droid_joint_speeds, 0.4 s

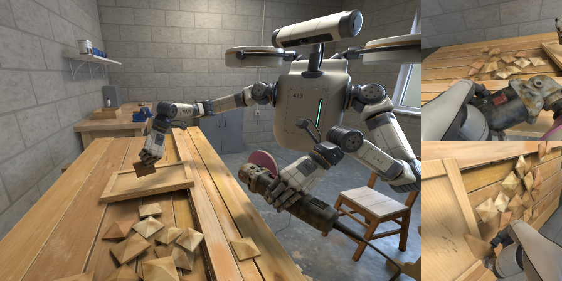R joints 23 70 -14 87 61 -71 -70, 458 -504 995, 21 -69 -70, 52 68 -52, 2, tips 16 36 124, 16 60 125, 6 45 63, -10 43 56, -22 41 51. L joints 33 28 -37 118 47 -77 40, 414 -7 999, -16 -41 -90, -93 37 0, 59, tips 14 -7 125, 20 -82 125, 4 -82 125, -13 -81 121, -28 -96 107. Torso joints 640. Camera 926 92 1317, -81 -50 -31, -53 85 0

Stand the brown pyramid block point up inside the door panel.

[-0.34, 0.27, 0.01, -0.05, 0.04, 0.18, -0.24, 1.00, 0.002, 0.003, 0.000, 0.000, 0.000, 0.000, 0.000, 0.000, 0.000, 0.000, 0.000, 0.000, 0.000, 0.000, 0.000, 0.00, 0.00, 0.00, 0.00, 0.00, 0.00, 0.00, 0.53, 0.000, 0.000, 0.000, 0.000, 0.000, 0.000, 0.000, 0.000, 0.000, 0.000, 0.000, 0.000, 0.000, 0.000, 0.000, 0.000]
